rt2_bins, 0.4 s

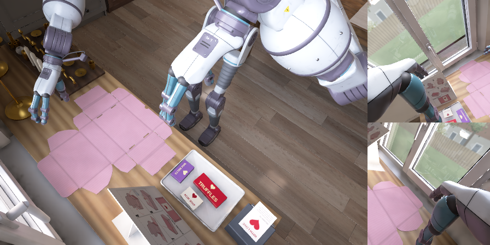R 834 -158 907, 24 11 -97, 88 40 26, 119, tips 21 -14 152, 30 130 154, 6 130 154. L 663 344 1274, 0 0 -100, -100 0 0, 119, tips 22 14 152, 30 -130 154, 6 -130 154. Camera 956 563 1720, -44 -34 -83, -68 73 6

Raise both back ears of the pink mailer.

0 139 134 111 128 128 128 11 128 133 129 128 123 129 128 122 128 138 118 106 127 126 124 11 128 123 129 128 133 129 128 134 128
